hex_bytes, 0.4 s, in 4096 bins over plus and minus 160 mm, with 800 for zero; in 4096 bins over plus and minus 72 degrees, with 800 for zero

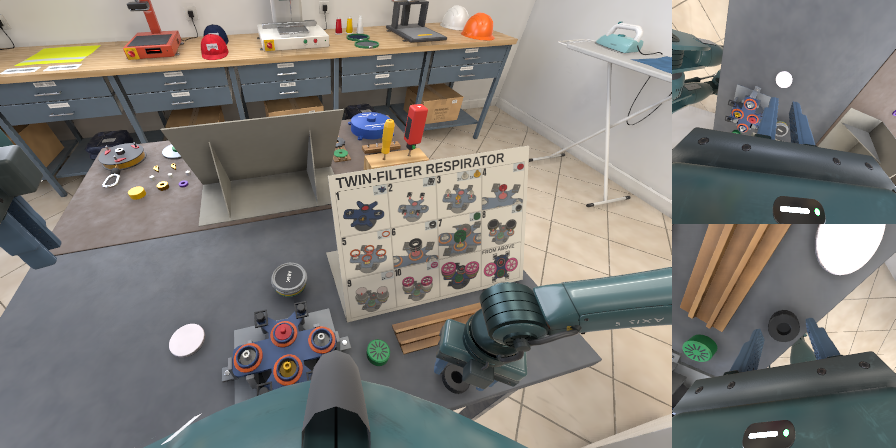R 214 537 175, -1 100 0, 93 0 -38, 60. L -332 251 214, 0 100 0, -42 0 91, 17. Base. Head 0 45. Camera 569, 0 70 71, 100 0 0

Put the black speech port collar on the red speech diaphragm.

7F97FD89D800800800757800800800800800800D79800800800800800
